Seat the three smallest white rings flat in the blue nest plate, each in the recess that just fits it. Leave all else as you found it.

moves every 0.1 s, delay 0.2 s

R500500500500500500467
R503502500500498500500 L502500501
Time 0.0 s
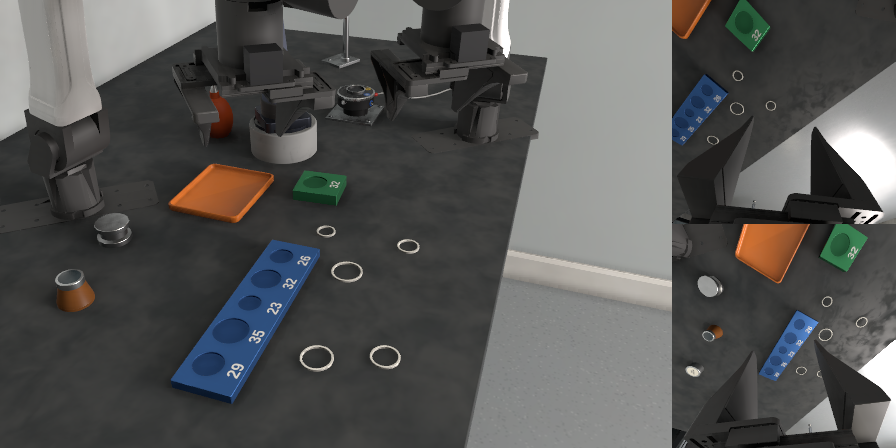C534 R473569401499600501593501536075 L520569416500600501593500536075

R508505501500495500500 L505500502
R515510502499492499500 L510500505
R522514502499488498500 L516499506
R527518502499484498500 L523498509
R531521502499482498500 L528499511
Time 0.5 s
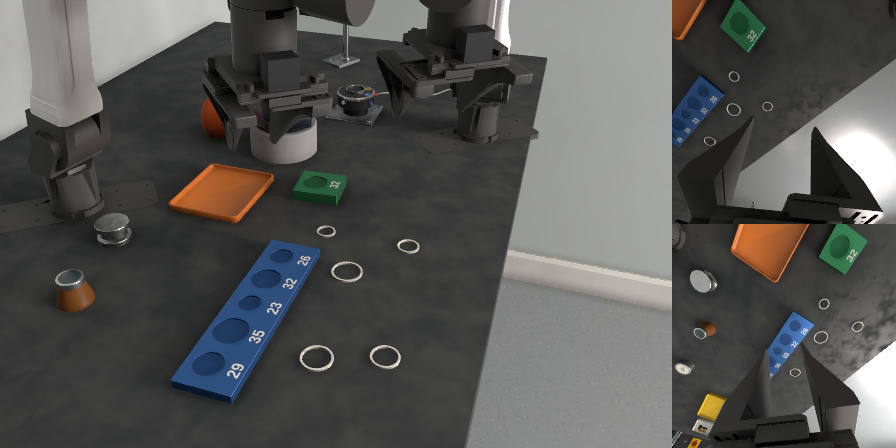C534 R478573402500600501589500545042 L524570418500600502593499536075

R535522503499480498500 L533499513
R535522503498480498500 L536500513
R536522503498480498500 L540500515
R535523503499480498500 L541499516
R535524503499479498500 L542499516
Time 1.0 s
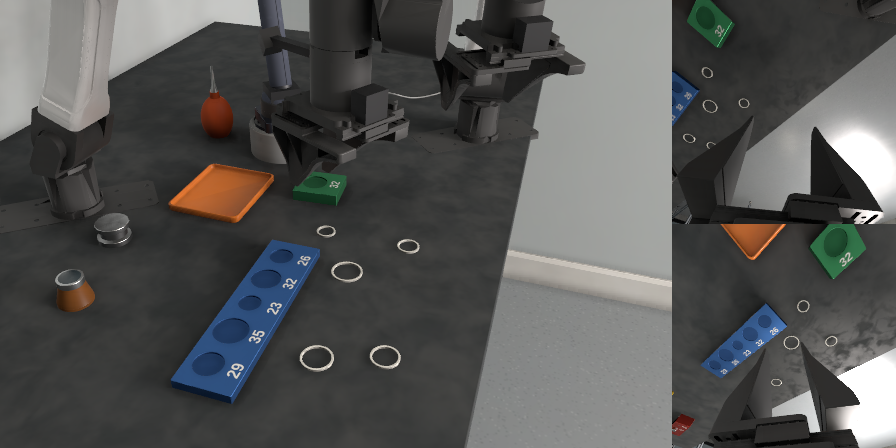C534 R493582403503600499572498569042 L539569423500600502593499536075

R534524504499479498500 L541500515
R534524505499480498500 L538501515
R533525504498480498500 L534500514
R529523504499482498500 L529500512
R525520504499485498500 L525500509
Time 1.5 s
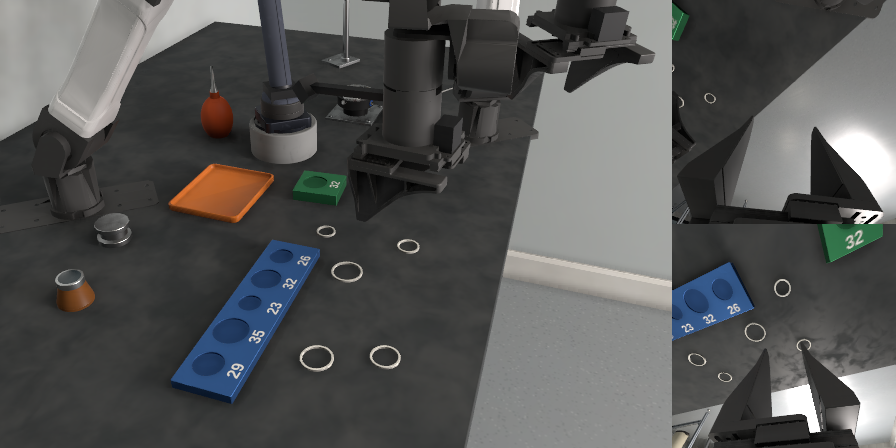C534 R509593405507600499544498590042 L559569431500600502593499536075

R519516503499489499500 L519500507
R513512503500492499500 L512500505
R508508502500495500500 L506500503
R505505500500497500500
hold
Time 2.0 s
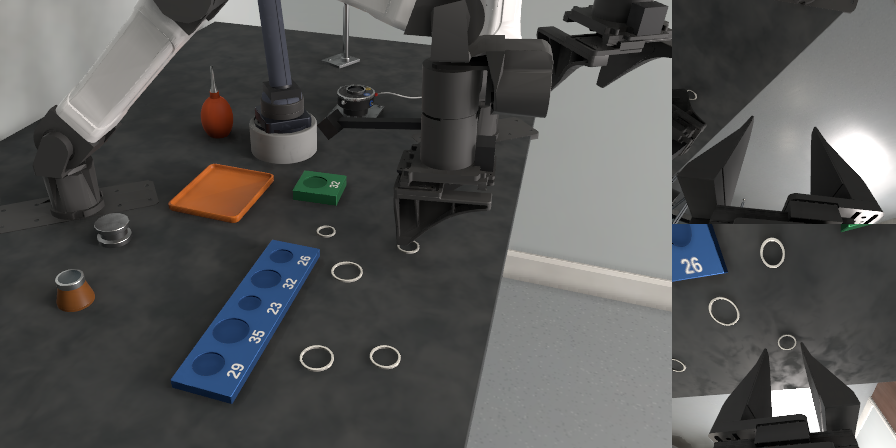C534 R519601406509600499524499597042 L569569435500600502593499536075

L500501500
R501502502500499500500
hold
hold
hold
R501507501500499499500
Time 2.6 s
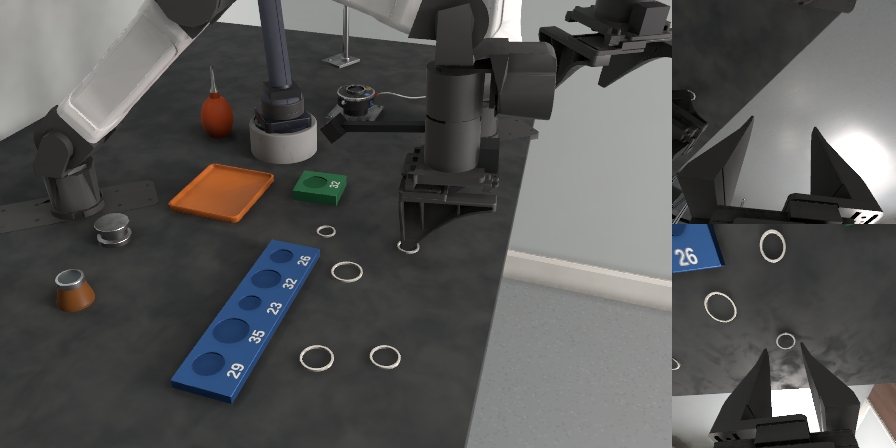C534 R519601406510600499523499597042 L569569435500600502593499536075

R502511502500499498500
R502512502
R502508502
R503505501
R501505501
R501505502501499499477
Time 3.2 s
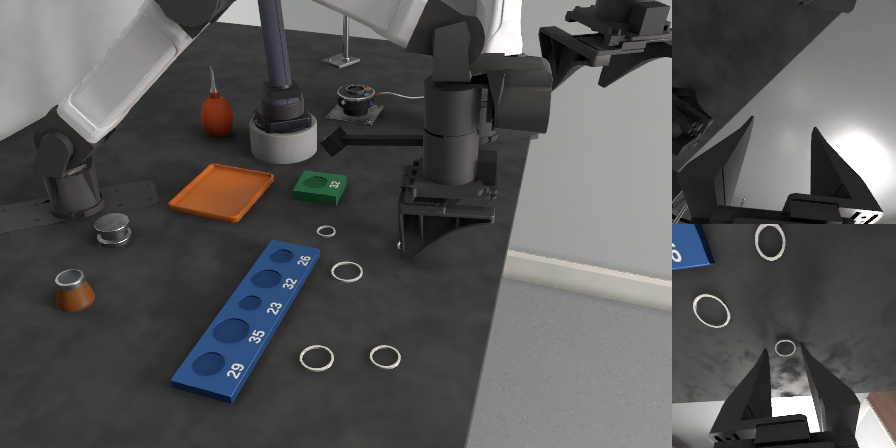C534 R520605406511599499523498597042 L569569435500600502593499536075

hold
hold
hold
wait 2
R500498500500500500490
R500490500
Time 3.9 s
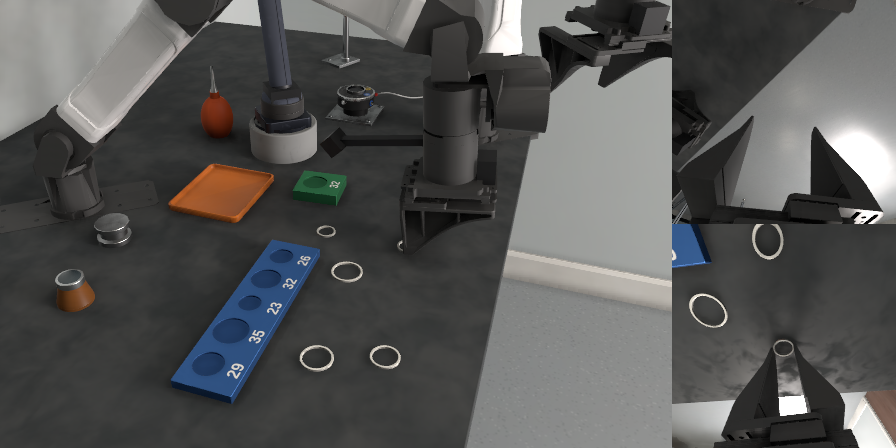C534 R520605407512599500523498597025 L569569435500600502593499536075

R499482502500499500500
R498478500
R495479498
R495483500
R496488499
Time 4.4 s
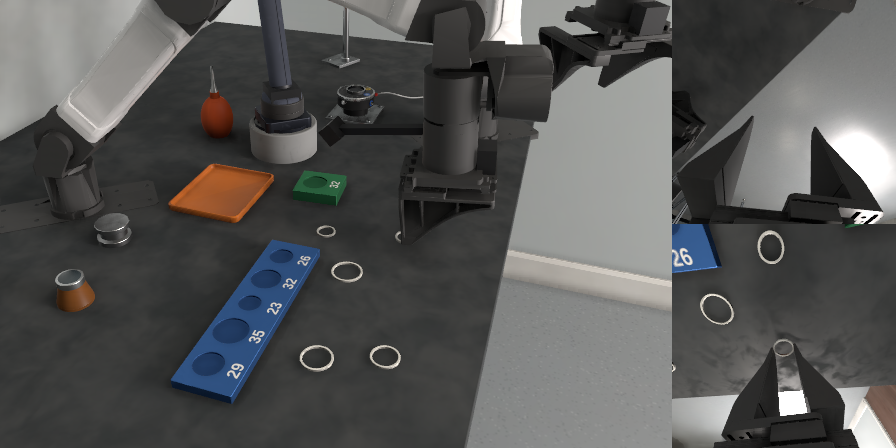C534 R519601406511599500523498597025 L569569435500600502593499536075

hold
hold
hold
R492498498499501499500
R484498496499502497500
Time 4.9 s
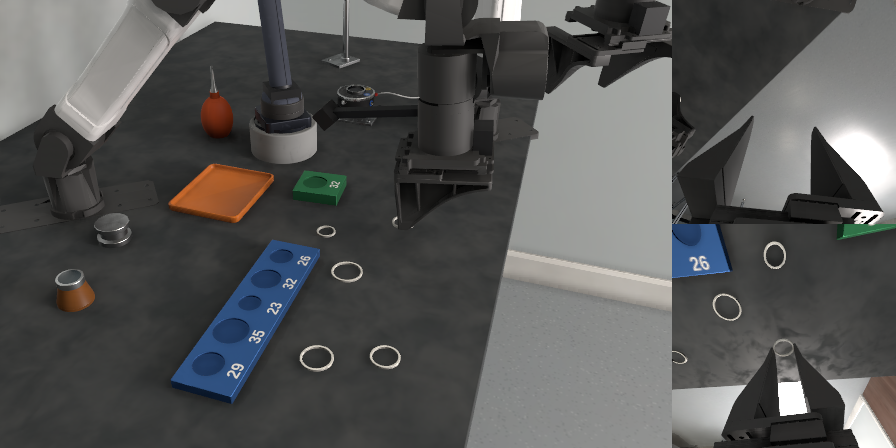C534 R518597406512599500522498597025 L569569435500600502593499536075

R476498494498504494500
R472497491497505491500
R466497490497506489500
R461498490496507489500
R457501490496508489500
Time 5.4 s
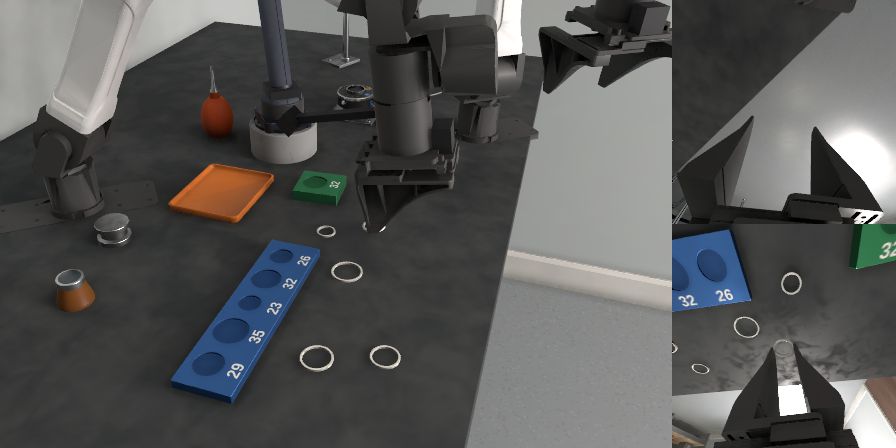C534 R506596403523597495529498596025 L569569435500600502593499536075

R458504490496508488500
R463506491497506490500
R472506493497505492500
R481506496498503494500
R488505498499502496500
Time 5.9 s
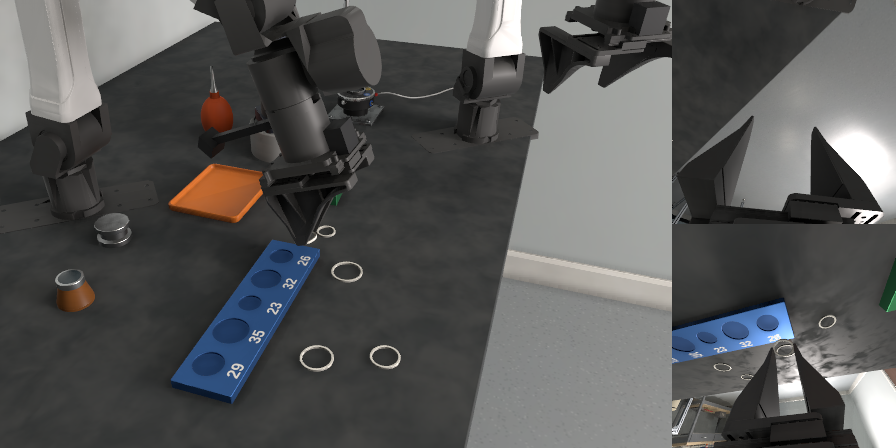C534 R489598398537592486539498592025 L569569435500600502593499536075

R493503498
R496501498500501498500
hold
hold
hold
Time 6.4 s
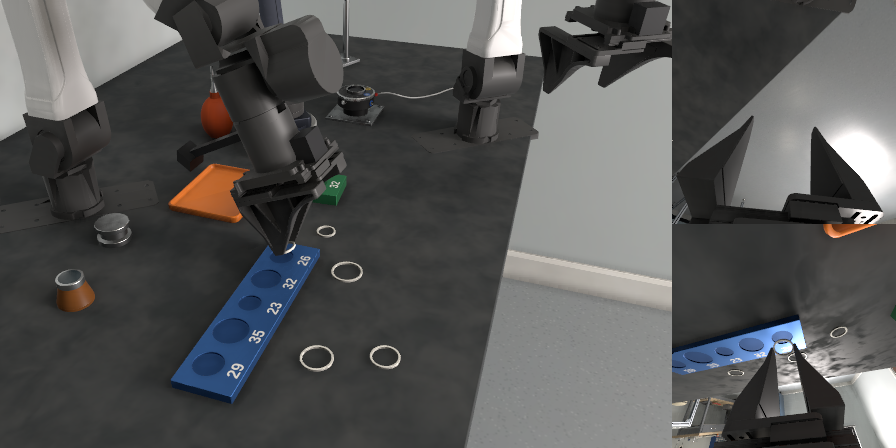C534 R484600397541590484542498591025 L569569435500600502593499536075

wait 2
R500502501
R500504501
R500505500
R500505500
R499506500
R497506502
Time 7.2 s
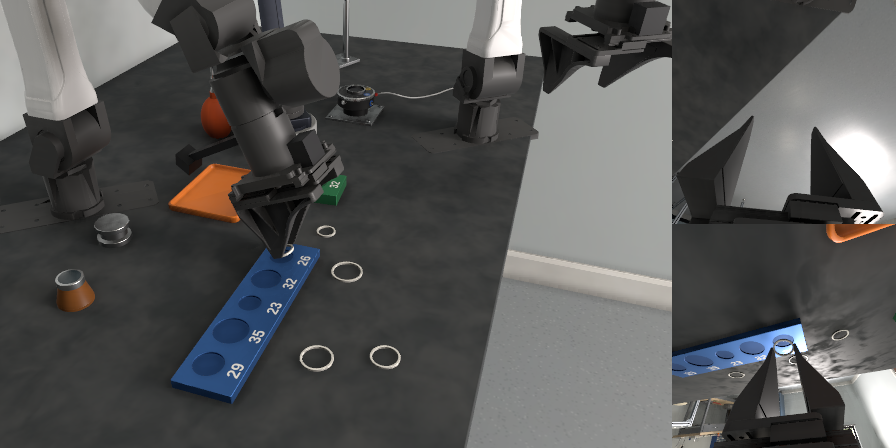C534 R484601397541590483542498591025 L569569435500600502593499536075

R494505504
R490505505
R486506506
R484507507502500503500
R485509507505499510500
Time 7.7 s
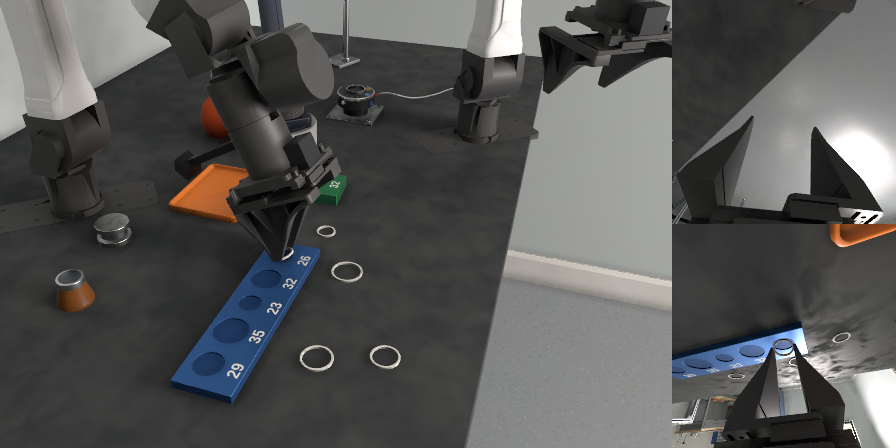C534 R483602398543588482541498591025 L569569435500600502593499536075

R485511506508500517500
R485512507510500522500
R484513508510500522500
R483512507508500517500
hold
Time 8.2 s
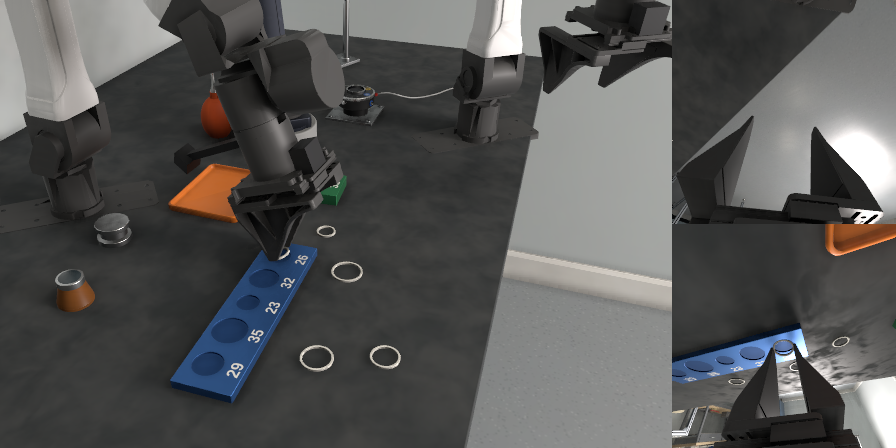C534 R482603398531594488541498591025 L569569435500600502593499536075

hold
R484511507504501508510
R484511507504501509508
R483511506
R483511506503500508500
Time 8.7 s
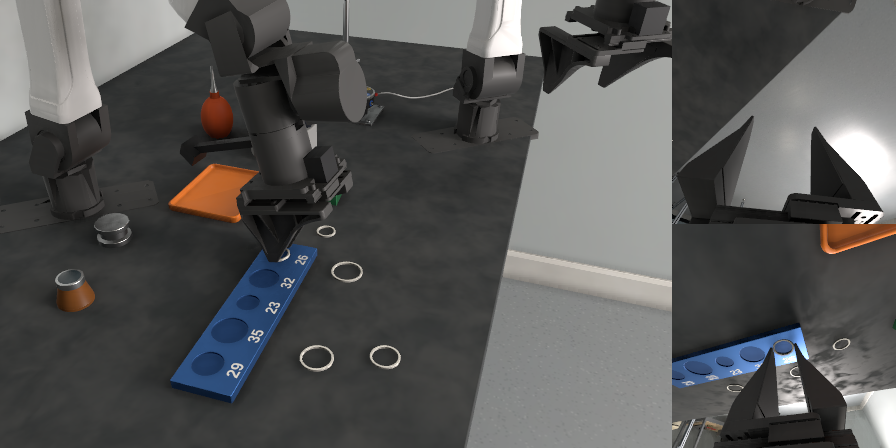C534 R482603399526596492541496591035 L569569435500600502593499536075

hold
R483511506
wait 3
R490503504
R496496502503500508506
R502490504502498507500
R509485509501495504500
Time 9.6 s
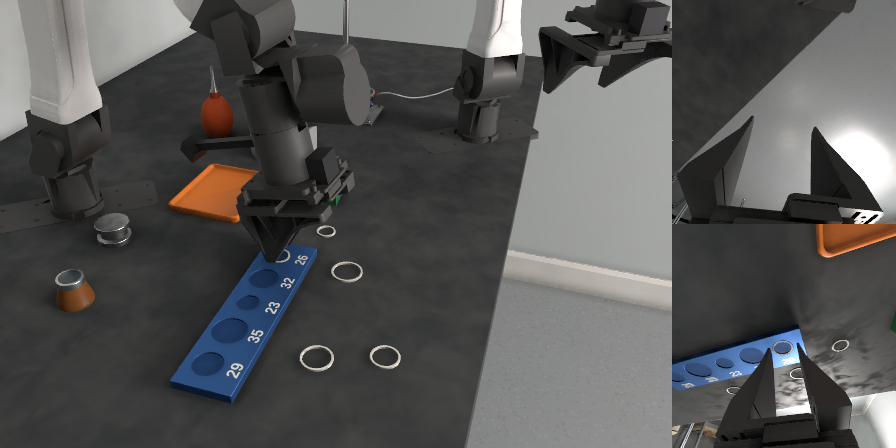C534 R481603399522597493541497591033 L569569435500600502593499536075

R519484519501491503500
R526487525501489504500
R527498527500489505500
R523508525500490505500
R516513518500492504500
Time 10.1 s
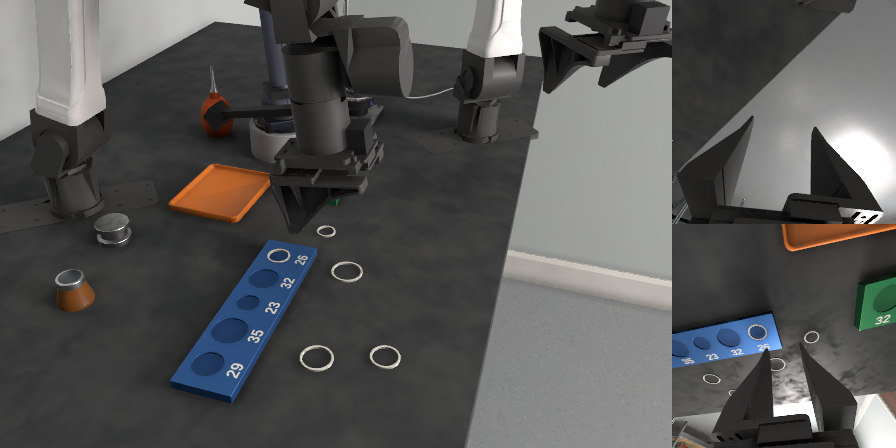C534 R489597407516599498530497595039 L569569435500600502593499536075

R510511511501495503500
R506507506500497502500
R504504503
R502502502
R501501501500499500500
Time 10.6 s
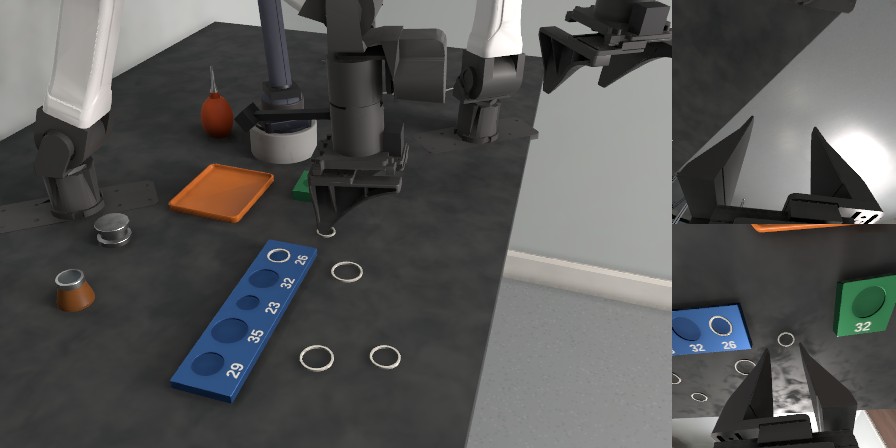C534 R496601414511599499520498598039 L569569435500600502593499536075

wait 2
R501506501
R501510501
R500512501
R499511501
R499509501
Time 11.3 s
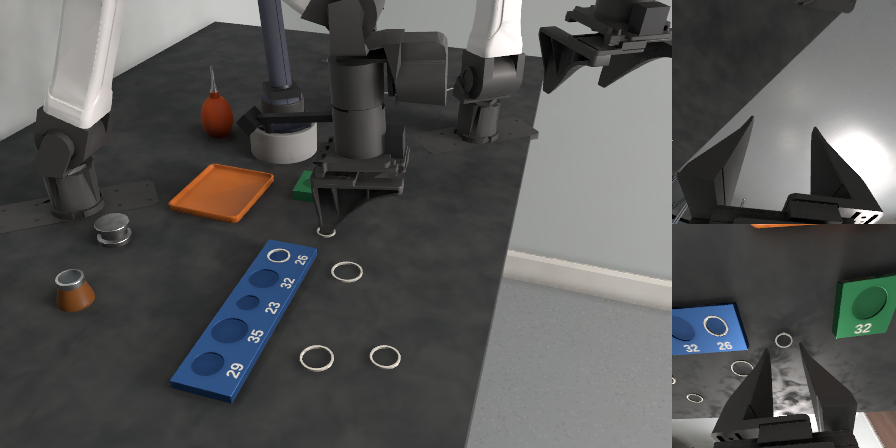C534 R496603414511599500519498598039 L569569435500600502593499536075

R500508501
hold
hold
R500504501501500500478
hold
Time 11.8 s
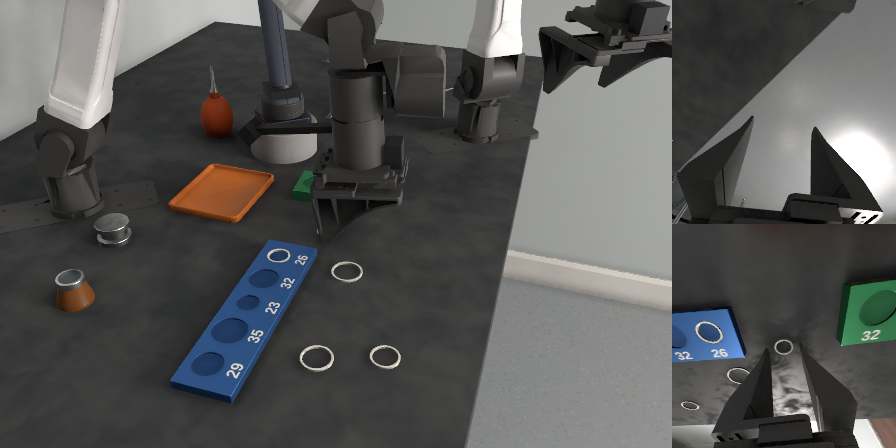C534 R496606414512599500519498598039 L569569435500600502593499536075

hold
R499504501
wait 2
R499497501500499501490
R499490500
R499482498500500500500
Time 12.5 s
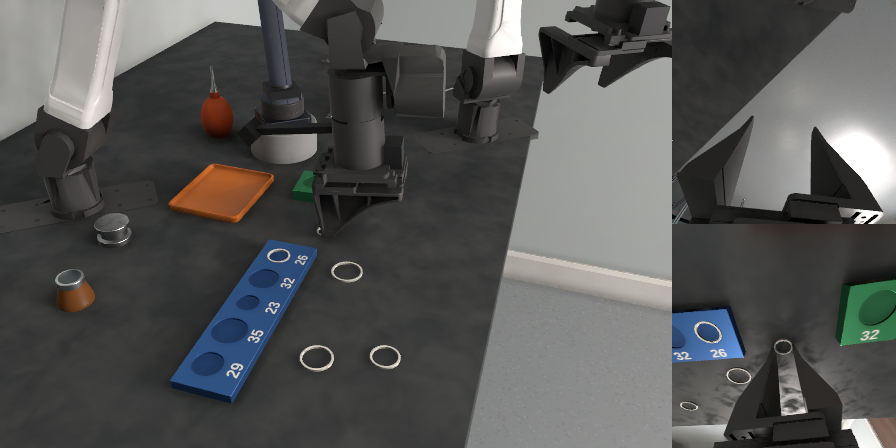C534 R496606414512599500519498598022 L569569435500600502593499536075

R500477497
R499478495
R498484493
R498491494
hold
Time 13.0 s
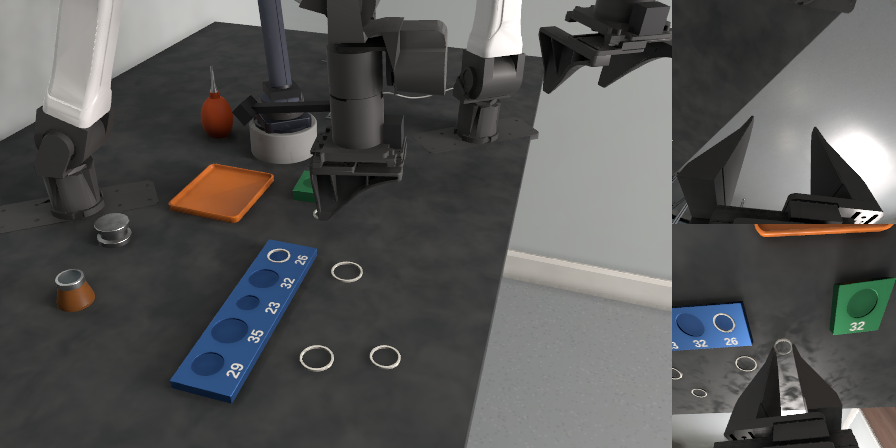C534 R495598413511599500519498598022 L569569435500600502593499536075

hold
hold
R498496495499502498500
R495496488499505497500
R490497481498508495500
R487499475497510494500
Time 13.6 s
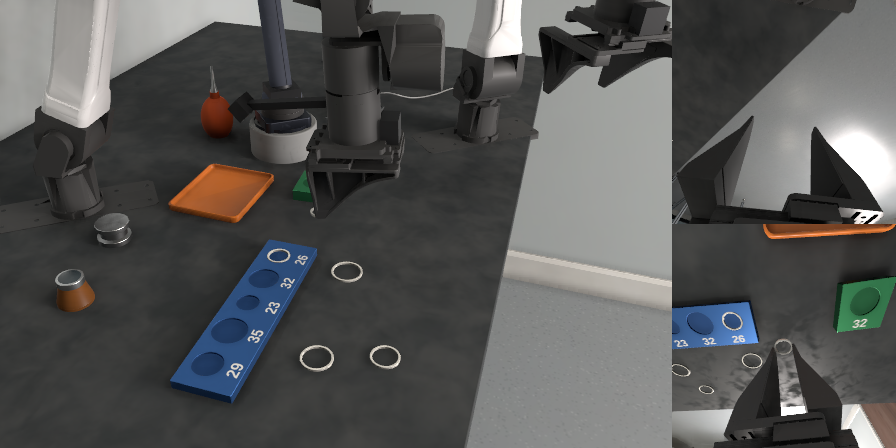C534 R494597411512599499521498598022 L569569435500600502593499536075

R484499470496512492500
R483499466496514491500
R482498464496515491500
R482499463496515491500
R481501463495515491500
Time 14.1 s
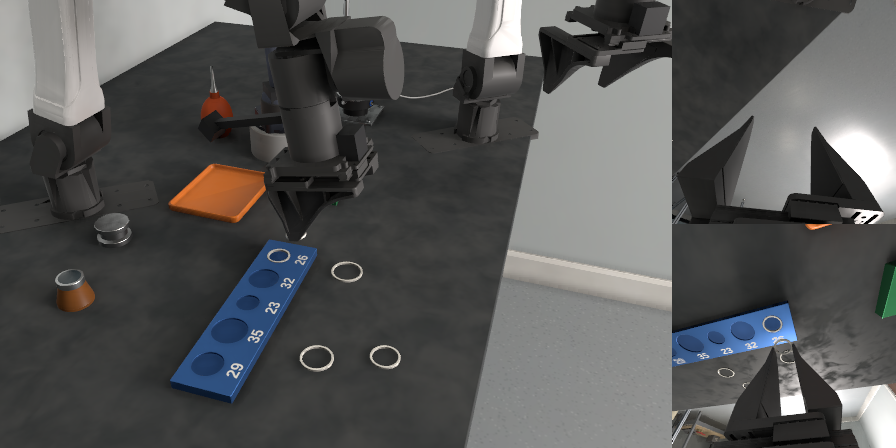C534 R487597397522597491540500592022 L569569435500600502593499536075

R481503464495514491500
R485505471497512492500
R488506477497510494500
R492505484498507496500
R495504490499505497500
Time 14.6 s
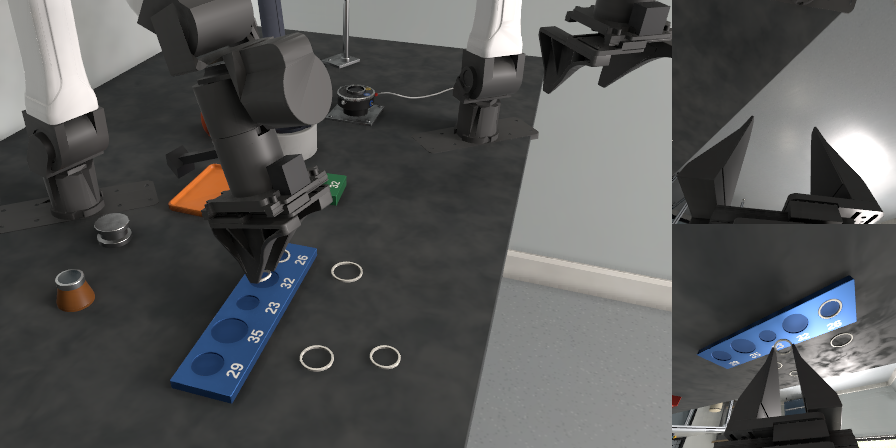C534 R478599379532592477561499579022 L569569435500600502593499536075

R498502494499503497500
R499501497
hold
R500499499
hold
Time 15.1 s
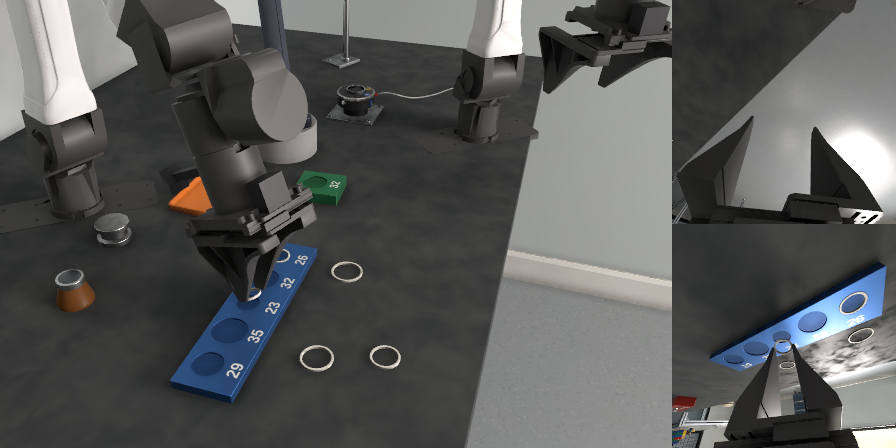C534 R476600376533591474564498577022 L569569435500600502593499536075

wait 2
R499502500
R499504500
R499506501
R500505500
R498505500
R497505502500500500500
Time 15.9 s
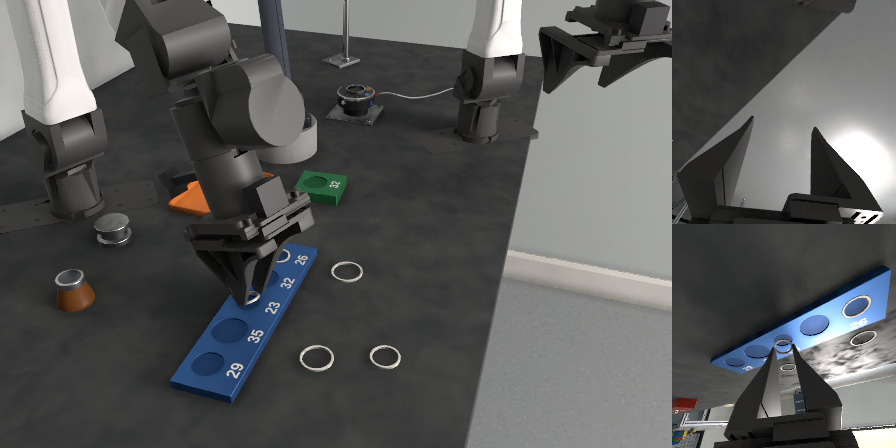C534 R476602376534591474564498577022 L569569435500600502593499536075

R494504505
R491504507
R488505509
R487506510503500503500
R487508511507500508500
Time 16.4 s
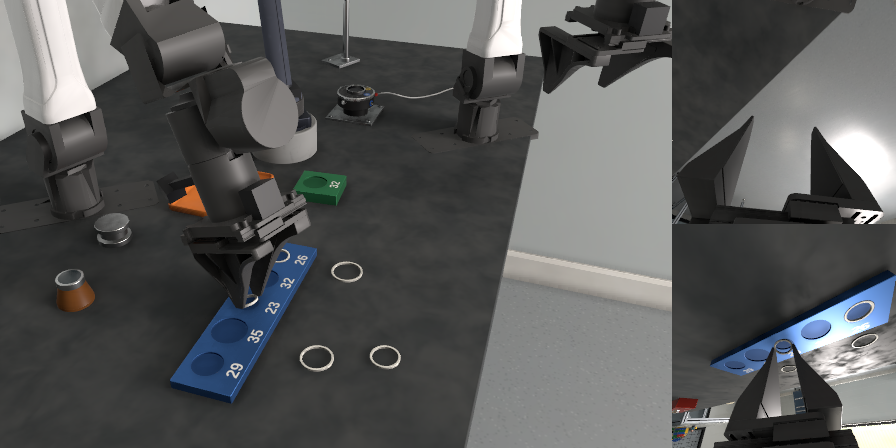C534 R475602377535589473564498577022 L569569435500600502593499536075

R487511510512500514500
R487512510515500518500
R486512511515500519500
R486511511512501515500
hold
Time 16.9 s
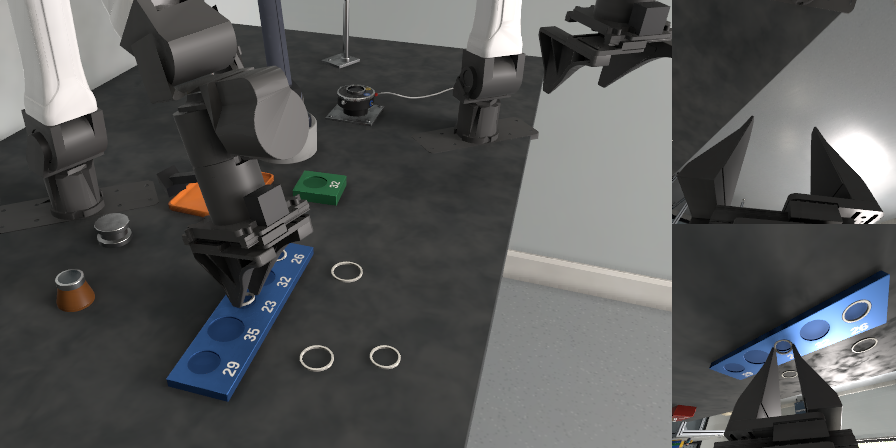C534 R475603378527594480564498577022 L569569435500600502593499536075

R486510510
R486510510
R486510511505500507510
R486510511505500507508
hold
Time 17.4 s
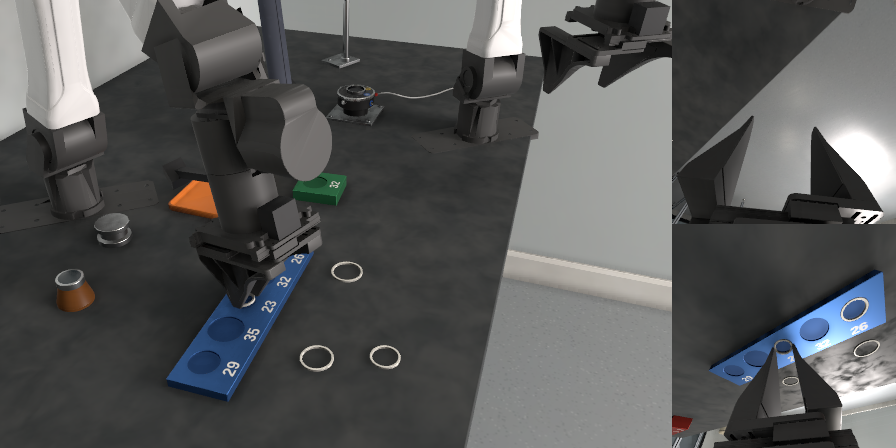C534 R474604378520597485565498576022 L569569435500600502593499536075

hold
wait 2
R492503506
R497496502505500506515
R503491497504500505500
R512487494
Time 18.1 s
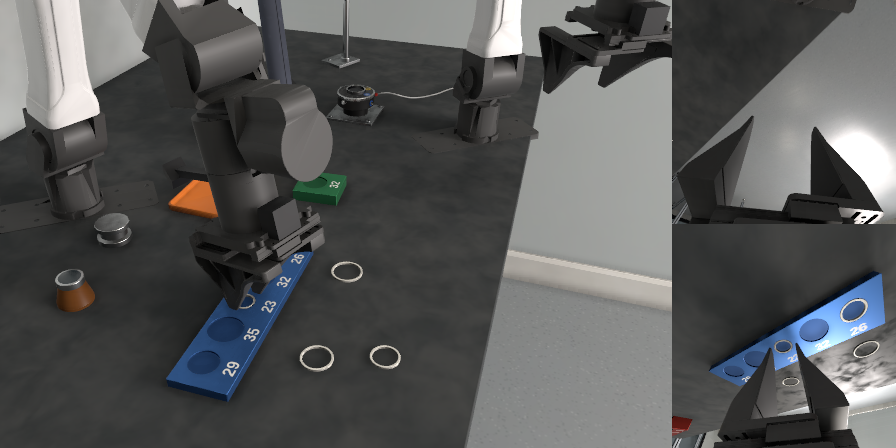C534 R474604378519597487564498576030 L569569435500600502593499536075

R522485488500499501500
R530486485500498500500
R539491482501497501500
R544496479
R547501478501497502500
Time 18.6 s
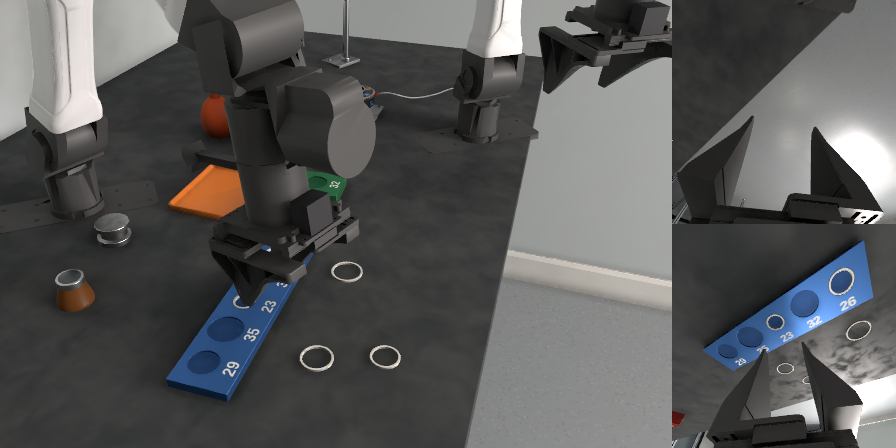C534 R482598374515598490563498577045 L569569435500600502593499536075

R545505478501497502500
R538510482
R529513487501498502500
R518513493
R512510495
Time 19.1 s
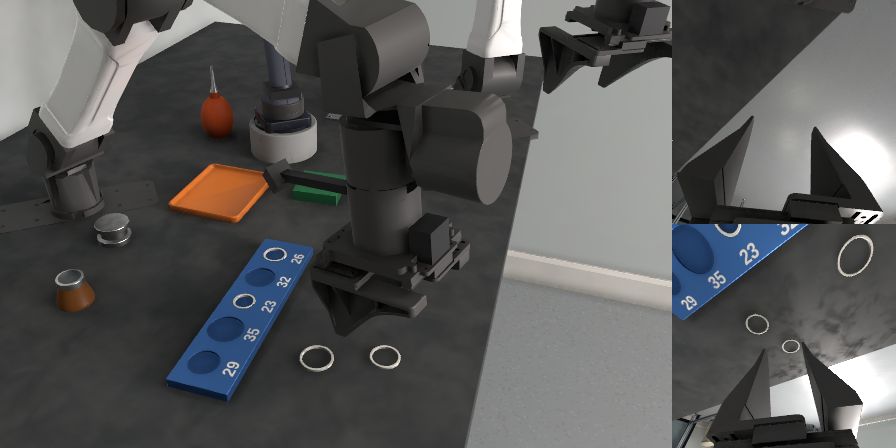C534 R506598362515598491560498580045 L569569435500600502593499536075

R506507497
R503505498500499501500
hold
hold
hold
